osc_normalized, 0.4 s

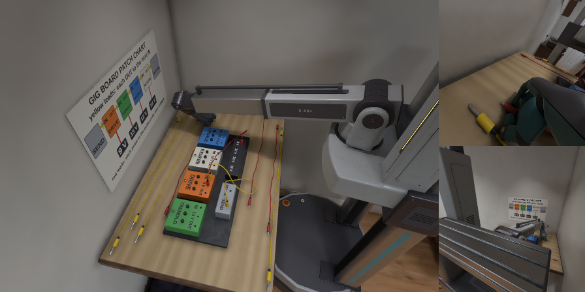R 720 -181 6, 9 -30 -95, -96 -29 0, 8, tips 18 29 104, 18 66 105, 6 36 87, -8 31 78, -19 32 70. Base. Camera 290 777 902, 24 -65 -72, -94 -33 -1

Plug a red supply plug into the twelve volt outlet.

[-0.002, 0.005, -0.020, 0.000, 0.000, 0.000, 0.90, -0.002, 0.013, 0.001, 0.003, -0.016, -0.007, 0.000, 0.000, 0.000, 0.000, 0.000, 0.000, 0.000, 0.000, 0.000, 0.000, 0.000, 0.000]
